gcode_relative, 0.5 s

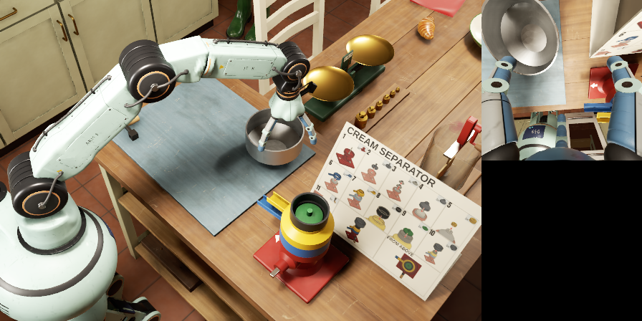R 559 -272 233, 0 0 -100, -63 -78 0, 142, tips 0 -82 146, 71 41 146, -71 41 147. Base. Camera -224 -810 1303, 46 41 -78, 66 -75 0

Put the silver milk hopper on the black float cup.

G91 G1 X59.4 Y74.1 Z-51.1
